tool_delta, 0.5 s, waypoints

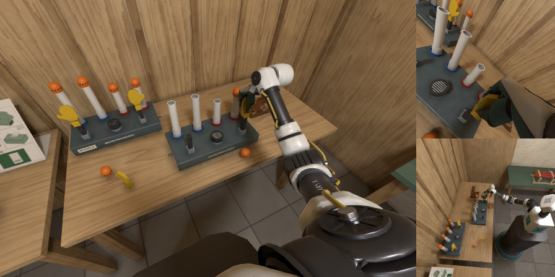R 164 498 623, 0 100 0, -58 0 82, 7, tips 15 34 124, 21 56 126, 4 54 125, -13 51 122, -28 52 110. Base. Head -25 48. Camera 721, 0 75 66, 100 0 0

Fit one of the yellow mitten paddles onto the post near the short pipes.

R499500508500500500493t499520493i500487495m500496498r501496498l500500500 B500500500 E500498
